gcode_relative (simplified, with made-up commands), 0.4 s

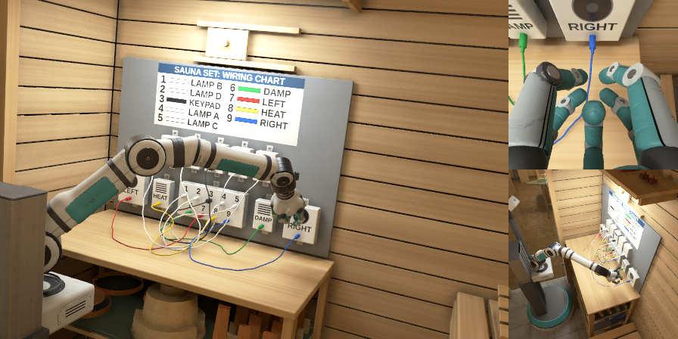R 689 -473 167, 67 0 -74, -60 -59 -54, 25, tips 0 -24 147, 24 -8 147, 10 13 147, 13 -17 93, -15 -5 146. Base. Camera -893 -927 609, 92 35 -17, 37 -92 11

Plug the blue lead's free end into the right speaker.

G91 G1 X-7.7 Y-0.4 Z7.7 A0.0 B0.0 C0.0 S25.0
M100 (middle) 2.1 3.0 0.0
M100 (ring) -3.5 4.5 13.6
M100 (little) -3.4 -1.0 0.5
